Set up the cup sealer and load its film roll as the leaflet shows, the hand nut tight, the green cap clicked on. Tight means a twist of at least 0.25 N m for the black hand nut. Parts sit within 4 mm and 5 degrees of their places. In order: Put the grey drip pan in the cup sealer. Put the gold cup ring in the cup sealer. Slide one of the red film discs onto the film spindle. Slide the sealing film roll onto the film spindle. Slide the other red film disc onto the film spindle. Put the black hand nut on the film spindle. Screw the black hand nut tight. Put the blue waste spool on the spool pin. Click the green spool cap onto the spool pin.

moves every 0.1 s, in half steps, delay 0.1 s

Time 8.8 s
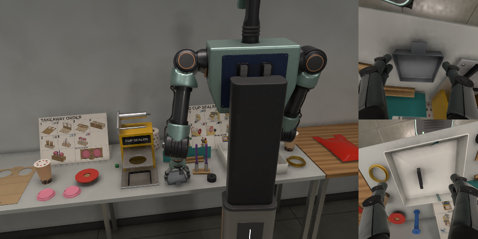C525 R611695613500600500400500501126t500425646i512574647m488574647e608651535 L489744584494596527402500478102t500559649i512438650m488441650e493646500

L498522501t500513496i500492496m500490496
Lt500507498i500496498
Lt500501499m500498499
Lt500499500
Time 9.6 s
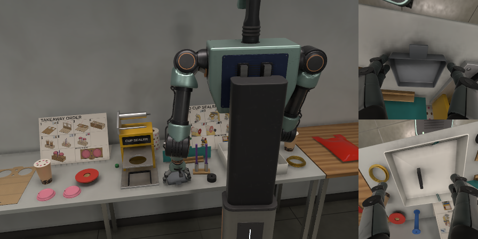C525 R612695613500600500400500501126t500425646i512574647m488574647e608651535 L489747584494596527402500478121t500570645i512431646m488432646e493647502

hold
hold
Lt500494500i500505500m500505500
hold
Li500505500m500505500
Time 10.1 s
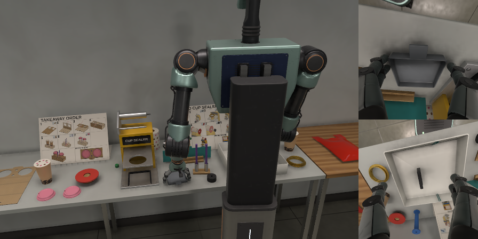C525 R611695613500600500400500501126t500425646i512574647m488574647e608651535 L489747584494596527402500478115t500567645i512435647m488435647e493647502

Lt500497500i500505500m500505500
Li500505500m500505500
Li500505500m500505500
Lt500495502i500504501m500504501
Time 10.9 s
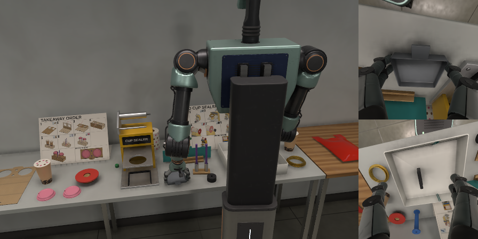C525 R611695613500600500400500501126t500425646i512574647m488574647e608651535 L488747584494596527402500478104t500562646i512441647m488441647e493647502

L502478499
L499460498i500529500
L499442498
L487434486
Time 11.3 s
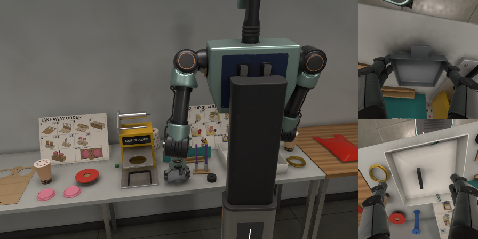C525 R611695613500600500400500501126t500425646i512574647m488574647e608651535 L489743584494596527402500478103t500562646i512441647m488441647e492646500

L466438466502502499500
L442458444502504499500
L421494428501506497500
L407514420501508497500
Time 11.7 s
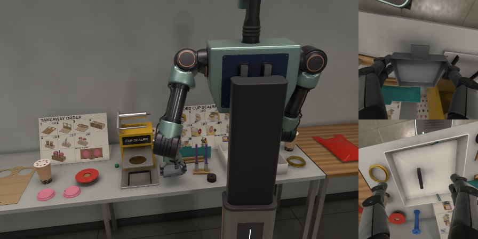C525 R612695613500600500400500501126t500425646i512574647m488574647e608651535 L480731576495596527402501480103t500562646i512441647m488441647e475635489

L402518420501508497500
L404514424500506500500
L402510423499506503500
L406506430499504503500
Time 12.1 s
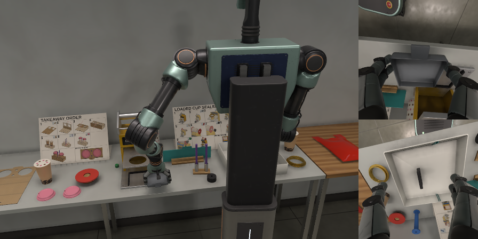C525 R611695613500600500400500501126t500425646i512574647m488574647e608651535 L458735559498596527401502485103t500562646i512441647m488441647e456620487

L410506441500502504500
L428510468500502504500
L461516509
L487514526
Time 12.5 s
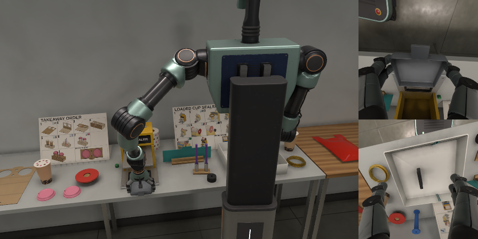C525 R611695613500600500400500501126t500425646i512574647m488574647e608651535 L442737549497596527401500487103t500562646i512441647m488441647e450615489

hold
L504498502
hold
hold
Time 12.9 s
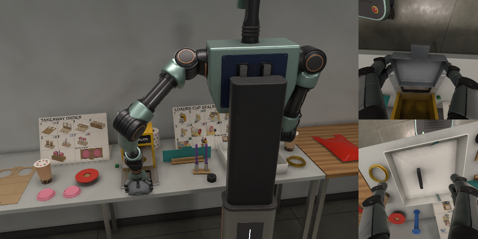C525 R611695613500600500400500501126t500425646i512574647m488574647e608651535 L441739553496596527401500487103t500562646i512441647m488441647e451618491

hold
hold
hold
hold
hold
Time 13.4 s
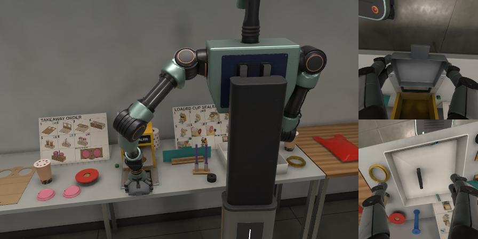C525 R611695613500600500400500501126t500425646i512574647m488574647e608651535 L441739553496596527401500487103t500562646i512441647m488441647e451618491

hold
L502498499
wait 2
L503510512500498500500
L503522529
L501518537
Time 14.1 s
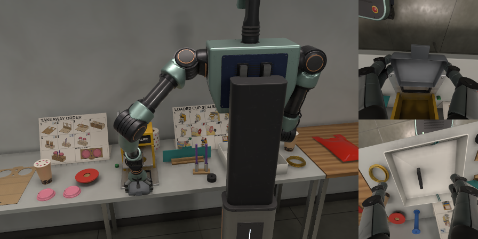C525 R611695613500600500400500501126t500425646i512574647m488574647e608651535 L441740554496596527401500487103t500562646i512441647m488441647e452620491

L498510540
L496506541
L495504540
L497504530
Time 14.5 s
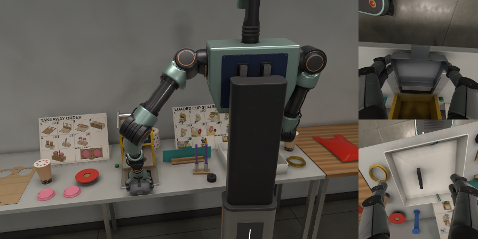C525 R611695613500600500400500501126t500425646i512574647m488574647e608651535 L440743563496596527401500487103t500562646i512441647m488441647e455626497

L500502523
hold
L501498502
hold
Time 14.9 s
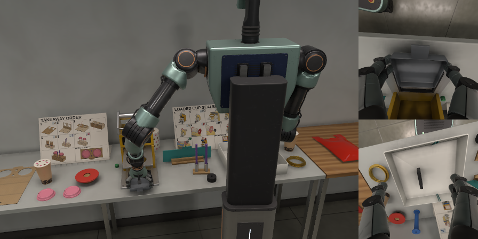C525 R611695613500600500400500501126t500425646i512574647m488574647e608651535 L439744568496596527401500486103t500562646i512441647m488441647e456629500

hold
Lt500482501i500515501m500515501
Lt500501500i500500501m500500501
Lt500501500i500498500m500498500
Lt500502500i500497500m500497500
Lt500502500i500497500m500497500
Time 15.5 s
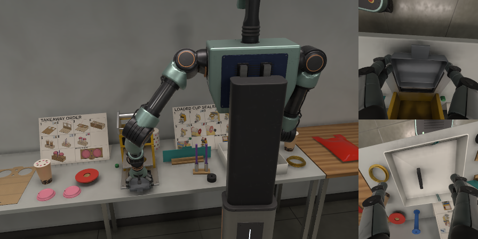C525 R611695613500600500400500501126t500425646i512574647m488574647e608651535 L439744568496596527401500486108t500564646i512439647m488439647e456629500

Lt500507500i500493500m500493500
Lt500505500
hold
hold
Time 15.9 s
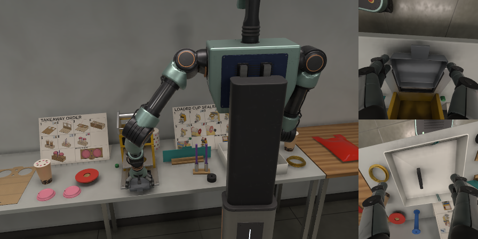C525 R611695613500600500400500501126t500425646i512574647m488574647e608651535 L439744568496596527401500486122t500570645i512432647m488432647e456629500

Lt500499500
L504498486
L507496464
L515496447
L529496439
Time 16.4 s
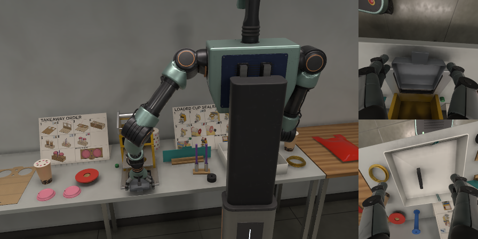C525 R611695613500600500400500501126t500425646i512574647m488574647e608651535 L441744562496596527401500487121t500569645i512432647m488431647e456627496

L547498449
L559498466
L561498485
L559498498
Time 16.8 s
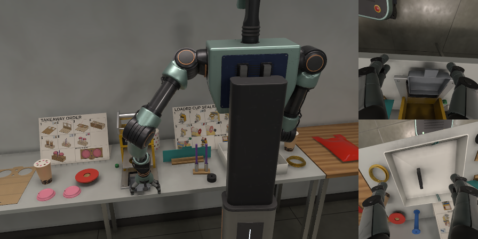C525 R611695613500600500400500501126t500425646i512574647m488574647e608651535 L450744554496596527401500487121t500569645i512432647m488431647e459625490

L545498513
L521498525
L504498535
L496498544
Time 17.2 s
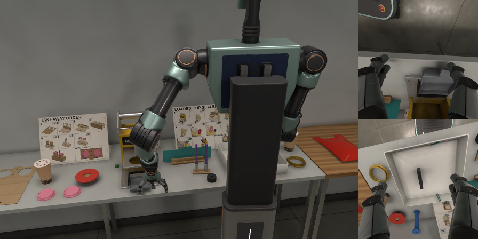C525 R611695613500600500400500501126t500425646i512574647m488574647e608651535 L457744558496596527401500486121t500569645i512432647m488431647e464628488

L495498547
L496498544
L497498534
L498498524
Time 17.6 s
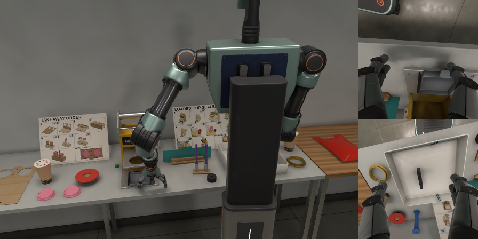C525 R611695613500600500400500501126t500425646i512574647m488574647e608651535 L456744568496596527401500486121t500569645i512432647m488431647e464633495

L500498512
L499498503
L500498500
hold
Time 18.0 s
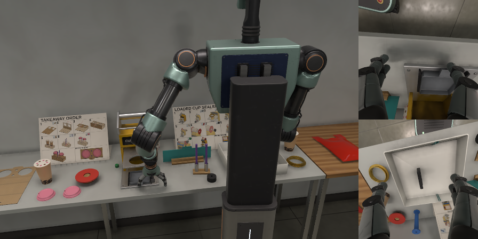C525 R611695613500600500400500501126t500425646i512574647m488574647e608651535 L456744570496596527401500486120t500569645i512432647m488431647e464634496

hold
R516512504500498500500t500505500i500495500m500495500 L504488484t500501500
R533528513500496500500 L506478466498500501500
R557542518500494500500t500504500i500496500m500496500 L502468448498502504500
R575552521500494500500t500504500i500496500m500496500 L497460439492506507500
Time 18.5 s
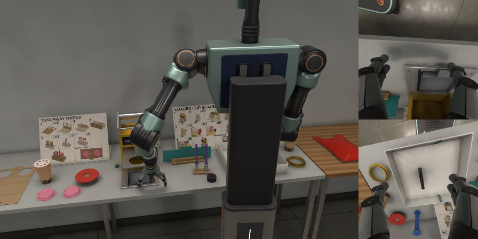C525 R616699615500600500400500499122t500430646i512569647m488569647e617652537 L456741566496596526401499486121t500570645i512432647m488431647e462629491

R591556521 L485448435480516514500
R597552520t500501500i500499500m500499500 L473438437471526522500
R602546517500502500500t500512503i500491502m500491502 L461432446465530527500
R603540514500506500500t500502500i500498500m500498500 L457432458464532530500
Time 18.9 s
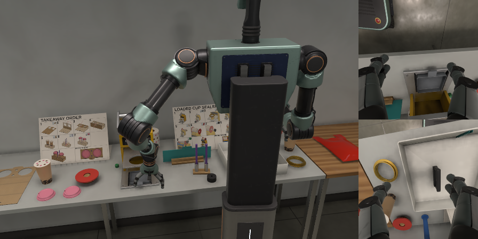C525 R632710619500600499400500496116t500433646i512566647m488566647e632652540 L453731553488598515401489498121t500570645i512432647m488431647e454619488

R607536512500510500500t500511502i500491502m500491502 L457432470466530534500
R607534509503510501500t500498499i500501499m500501499 L459434478470526532500
R601534506503512501500t500495498i500504498m500504498 L468446484477518525500
R589536501503512501500i500506498m500506498 L478462490485512518500
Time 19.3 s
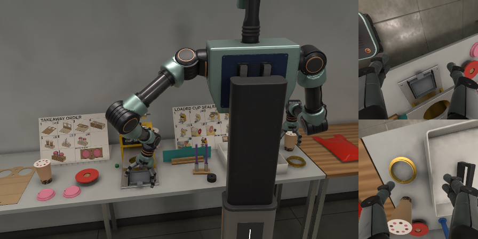C525 R655719622500600499400500502101t500441648i512559648m488559648e648647545 L443717546467594496408469525121t500570645i512432647m488431647e444609491

R557534499 L490482494
R529528497502504499500 L496494498
R510516497
L499500498500500500500
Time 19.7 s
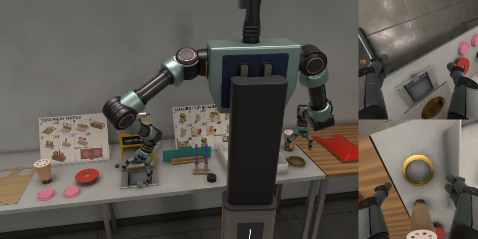C525 R669727623499600500400499509114t500434645i512565647m488565647e654644549 L440712545460591492412464532121t500570645i512432647m488431647e442607493

hold
hold
hold
hold
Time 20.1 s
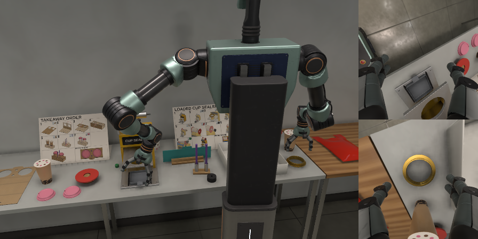C525 R669727623500600500400500509114t500434645i512565647m488565647e654644548 L440712545460591492412464532121t500570645i512432647m488431647e442607493

hold
R501498497
L499500498
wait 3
R499518498t500504501i500498501m500498501
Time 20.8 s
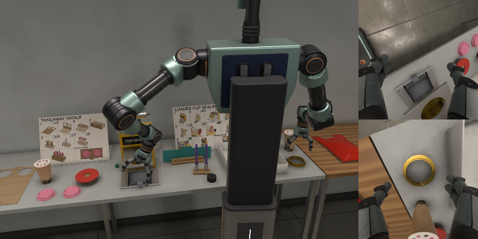C525 R669727622500600500400500509114t500434645i512565647m488565647e654644548 L440712545460591492412464532121t500570645i512432647m488431647e442607493

R497538499t500510502i500493502m500493502
R497552499t500504501i500497501m500497501
R498554501t500510501i500492501m500492501
R499550498t500516501i500488501m500488501
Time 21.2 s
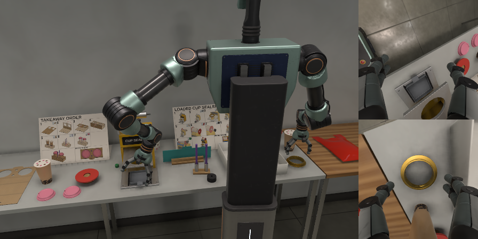C525 R668736622500600500400500509103t500440647i512561648m488561648e651644553 L440712545460591492412464532121t500570645i512432647m488431647e442607493

R499542498t500518500i500486501m500486501
R502534499t500490498i500506498m500506498
R502524499502500499500i500511498m500511498
R500518496t500481498i500512498m500513498
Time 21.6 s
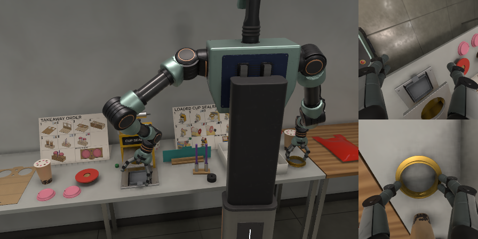C525 R668744623500600500400500509090t500447647i512555648m488555648e648643559 L439712544460591492412464532121t500570645i512432647m488431647e442607493

Rt500492499m500505499
R502500499t500498500i500502500
Rt500501500
Ri500499500
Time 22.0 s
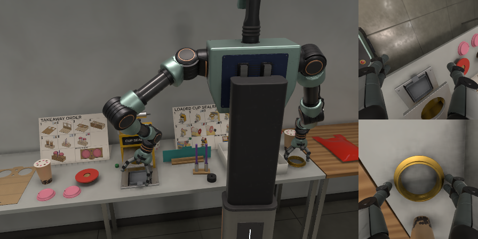C525 R668746623500600500400500509110t500436646i512563647m488562647e648642560 L440712545460591491412464532121t500570645i512432647m488431647e442607493

Rt500507500i500496500m500496500
Rt500505500i500495500m500495500
Ri500495500m500495500
Rt500501500i500495500m500495500
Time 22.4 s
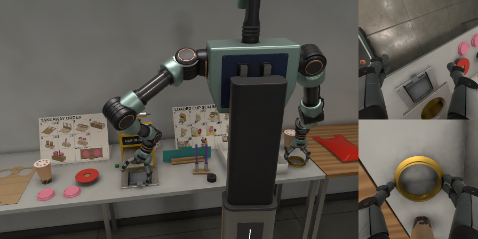C525 R668746623500600500400500509100t500442645i512558647m488558646e648642560 L440712545460591492412464532121t500570645i512432647m488431647e442607493

Rt500501500i500495500m500495500
Rt500502500i500495500m500495500
Rt500503500i500495500m500495500
Rt500503500i500495500m500494500
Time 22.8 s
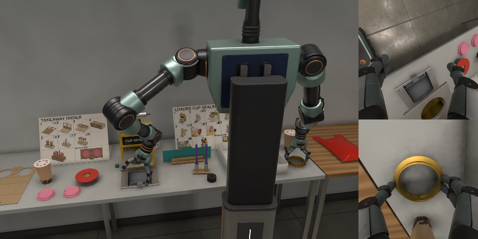C525 R668746623500600500400500509092t500443646i512553647m488553646e648642560 L440712545460591492412464532121t500570645i512432647m488431647e442607493

Rt500504500i500495500m500494500
Rt500502500i500495500m500499500
Rt500505500m500495500
Rt500518500i500486500m500485500
Rt500531498i500476499m500476499
Rt500535496i500472497m500473498
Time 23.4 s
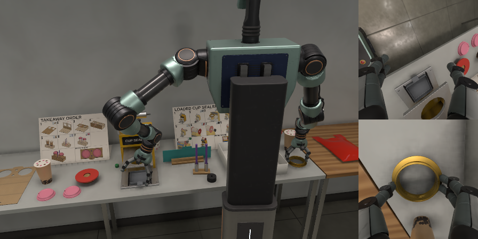C525 R668745623500600500400500509085t500447646i512549647m488548646e648642560 L440712545460591492412464532121t500570645i512432647m488431647e442607493

R501498497t500536495i500471497m500472497
R501492497t500537495
R501486497
R500480500
R500474500
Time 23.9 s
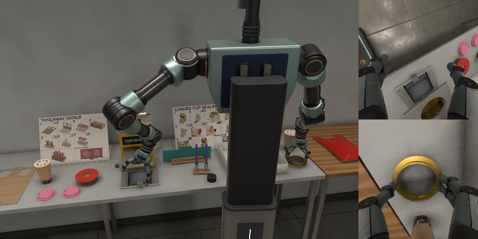C525 R668744622500600500400500509084t500447645i512548647m488548646e649643558 L440712545460591491412464532121t500570645i512432647m488431647e442607493

R502464499
R502450499
R502432496502498499500
R500422493502496496500
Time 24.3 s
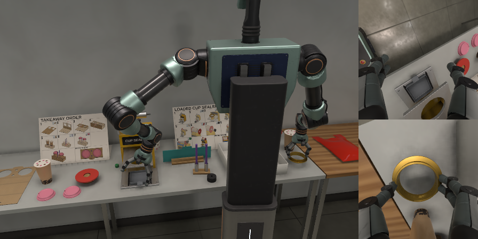C525 R668735623500600500400500509084t500447645i512548647m488548646e652645550 L440712545460591491412464532121t500570645i512432647m488431647e442607493

R493430483505490493500
R479444473506482490500
R447456461506480490500
R415462457504482495500
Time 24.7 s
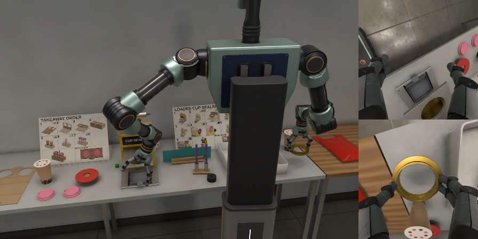C525 R667722620505600504400505501084t500447645i512548647m488548646e654646541 L440712545460591492412464532121t500570645i512432647m488431647e442607493

R396464452503486501500
R392462450502488503500
R397460451500490504500
R405462453500490504500
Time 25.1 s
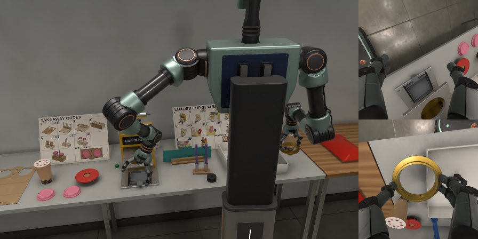C525 R644713609506600508401507489084t500447645i512548647m488548646e640651524 L440712545460591492412464532121t500570645i512432647m488431647e442607493

R427468462501492506500
R453478474
R478488485499498503500
hold
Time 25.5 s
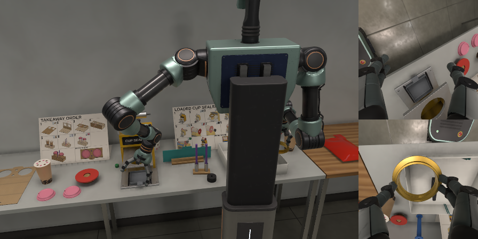C525 R630708602503600508401504485084t500447645i512548647m488548646e630652518 L439712544460591492412464532121t500570645i512432647m488431647e442607493

R502500499
hold
hold
hold
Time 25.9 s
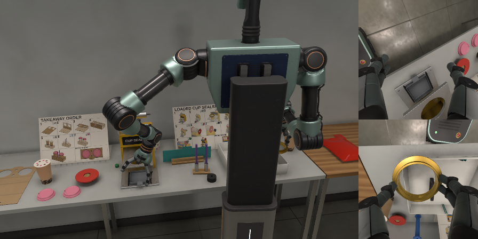C525 R629707601502600508401503484084t500447645i512548647m488548646e629652517 L440712545460591492412464532121t500570645i512432647m488431647e442607493

B500501500
B498505500
B496511500
B494518500
